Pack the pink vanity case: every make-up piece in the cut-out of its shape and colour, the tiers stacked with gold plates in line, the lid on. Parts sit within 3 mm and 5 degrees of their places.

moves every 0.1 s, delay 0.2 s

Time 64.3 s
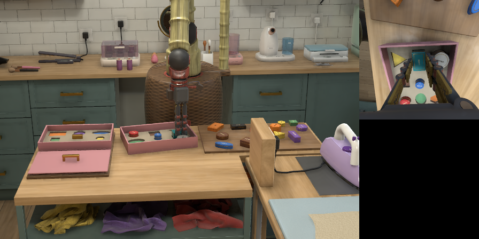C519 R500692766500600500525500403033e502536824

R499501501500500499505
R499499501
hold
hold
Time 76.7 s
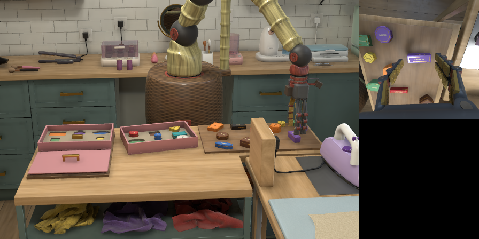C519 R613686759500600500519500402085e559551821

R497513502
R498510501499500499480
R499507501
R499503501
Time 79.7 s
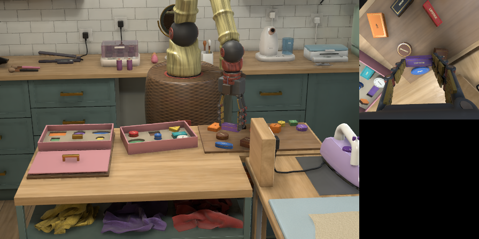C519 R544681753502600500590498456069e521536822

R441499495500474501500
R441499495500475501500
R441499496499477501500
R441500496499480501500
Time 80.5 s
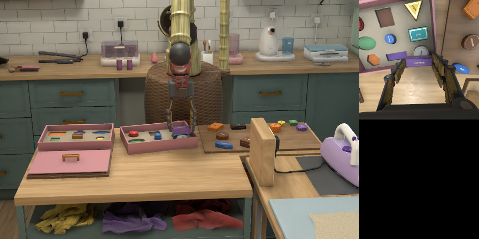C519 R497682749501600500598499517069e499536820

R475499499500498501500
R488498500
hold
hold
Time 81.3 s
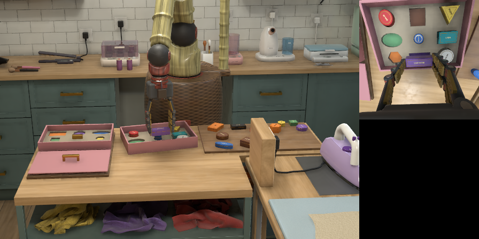C519 R483682747500600500597500524069e494537819

R501517499
R501521500
R501518500499499500500
R500513502
R500509502
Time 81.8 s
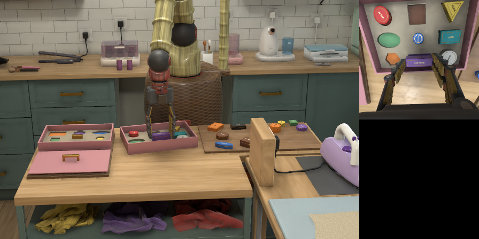C519 R483689746500600500597500524069e494542815

R500504501
R500503502500500500510
R500502502500500500505
hold
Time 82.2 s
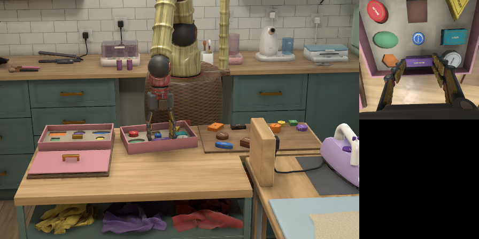C519 R483693747500600500597500524069e493543813

hold
hold
hold
R499499500
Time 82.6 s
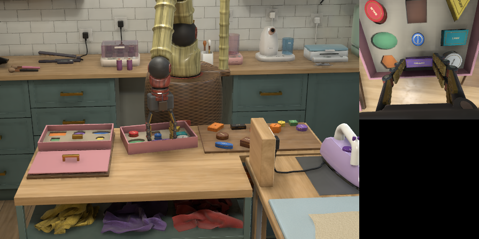C519 R483694747500600500597500524074e493543813

hold
hold
hold
R502489502
R505480503500500500481
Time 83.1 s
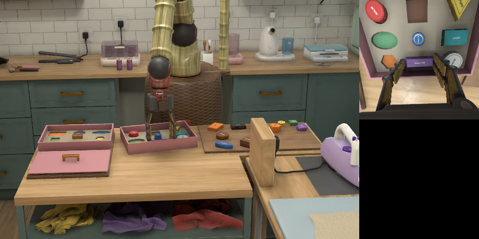C519 R483694747500600500597500525074e493544813

R519472506
R534474512
R548479514500499500500
R554487517501498500500
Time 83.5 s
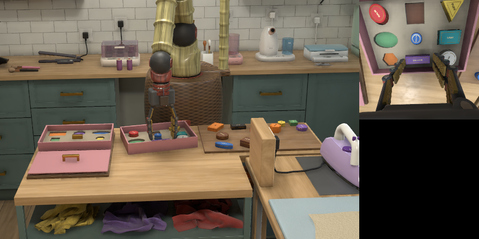C519 R488686748500600499597500524074e498538819

R556494517501497500500
R556497517500496499500
R556498518500495499500
R556498518500494499500
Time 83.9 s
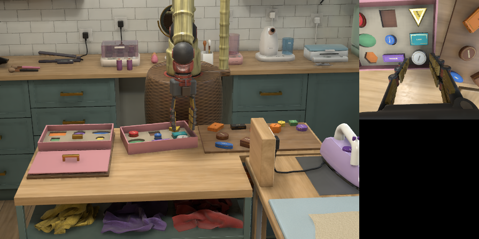C519 R510682755499600500596501527055e508534825

R556499518501493499500
R556499517501494499500
R556499517500494499500
R556499517500494498500
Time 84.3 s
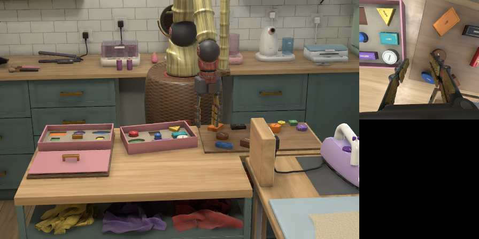C519 R533682762499600500594501535055e519533828

R556499518500494498500
R556499518501494499500
R556499517500494499500
R556499517500494499500
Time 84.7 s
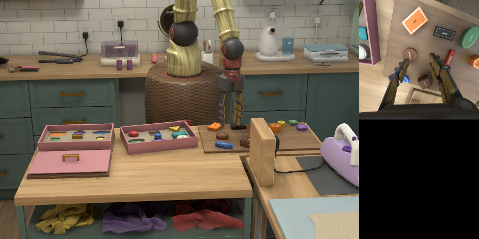C519 R556682769499600499590501543055e530533831

R556499517500494498500
R555500517501495498500
R551502516501497499500
R546504514500497499500
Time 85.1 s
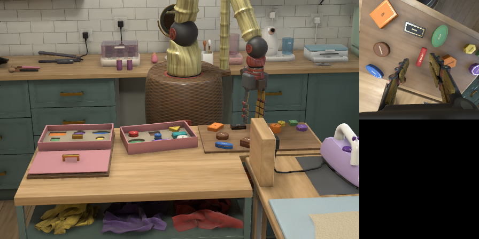C519 R579682776499600499587501550055e541535834

R534506510
R520507506
R508505503
hold
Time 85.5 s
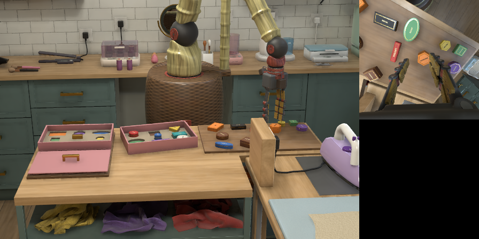C519 R596684781499600499585501553055e549538834

hold
hold
R499501502500506500500
R500504503500510500500
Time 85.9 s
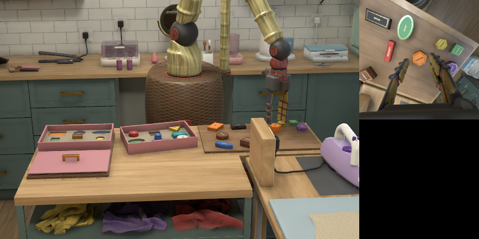C519 R598685781500600500585500553055e549539834

R500505503500508500500
R499504501
R498506501
R498508501500500500480
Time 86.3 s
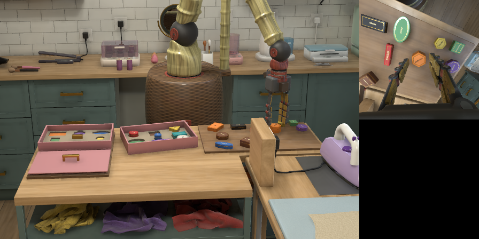C519 R598688781500600500590500544055e550540833

R499507501
R500504501
hold
hold
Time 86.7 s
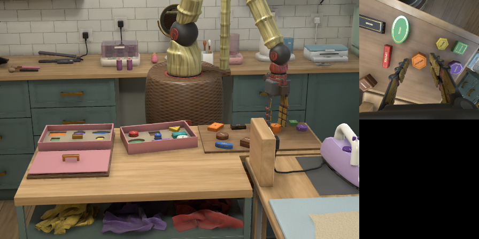C519 R598691781500600500590500544055e552542832

hold
hold
R499498501500500500493
hold
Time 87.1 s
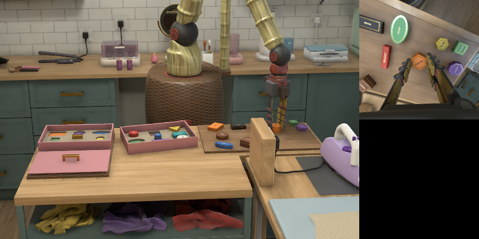C519 R598691781500600500590500544039e552542832

hold
R498489501
R495480500
R483471496500499499500
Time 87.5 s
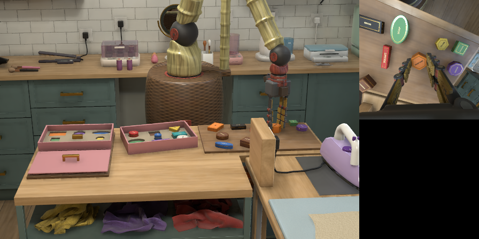C519 R598691781500600500590500544039e551542832

R468470492
R454475488500498500500
R447484486500498501500
R444493485500497501500
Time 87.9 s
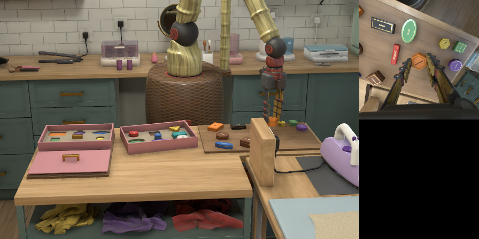C519 R589681779501600500589499545039e541534835

R444497484500496501500
R444499485500496501500
R443500485500495501500
R443500485500495501500
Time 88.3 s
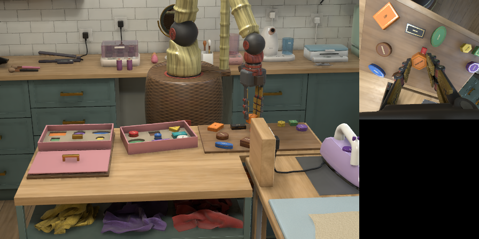C519 R567678772501600500587499549039e530531834

R443500485499495501500
R443500485499495501500
R443500485500495501500
R443500484500496501500
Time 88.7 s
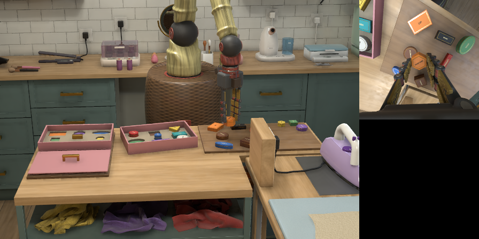C519 R544679766501600500583499555039e520531831

R443500484500496501500
R443500484499495501500
R443500484499495501500
R443500485499495501500
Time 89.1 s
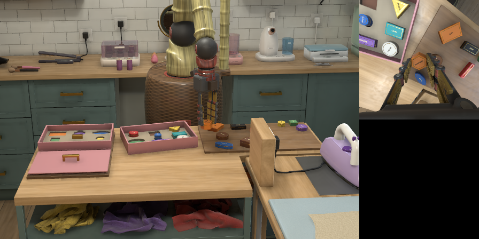C519 R521679759501600501580498560039e510532827

R443500485500495501500
R443500484500496501500
R443501484500496501500
R443501484
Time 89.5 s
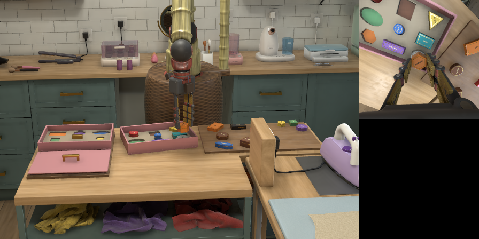C519 R498679752502600500575499566039e500534823

R444500484499497501500
R448500485
R454500488500498501500
R465500491
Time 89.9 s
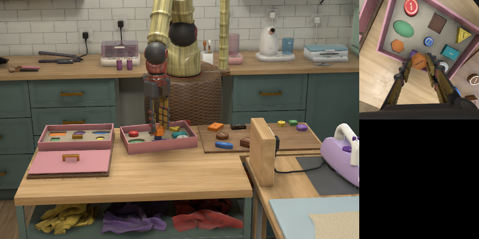C519 R476680745502600500572499569039e489538818

R476499493
R488499496
Re497500493
hold
